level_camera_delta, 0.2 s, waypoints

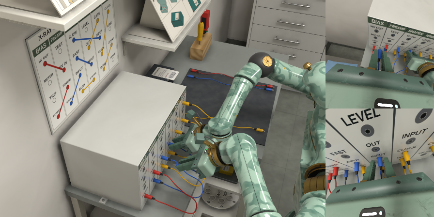R 43 952 922, -71 63 30, 39 0 92, 26. L 59 824 710, -71 64 28, 37 1 93, 12. Base. Camera 1891, 0 65 76, 100 0 0

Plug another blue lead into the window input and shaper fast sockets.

R501499500500500500500 L500500500500500500489
